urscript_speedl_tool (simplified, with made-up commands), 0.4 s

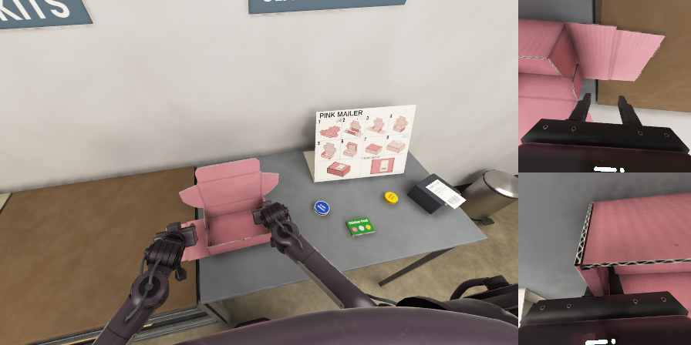R 26 747 413, -9 85 52, -97 4 -23, 13. L -252 675 313, -14 73 66, -98 1 -22, 50. Base. Head -12 50. Camera 771, 0 77 64, 100 0 0

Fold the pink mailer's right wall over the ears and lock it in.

right: speedl(in_tool([-0.009, -0.004, -0.012, -0.22, 0.00, 0.15]), a=5)
right: rq_move(233)
left: speedl(in_tool([-0.006, 0.224, 0.001, -0.02, 0.68, -0.01]), a=5)
left: rq_move(139)
set_base([0.000, 0.000, 0.000])
set_head([0.00, 0.00])
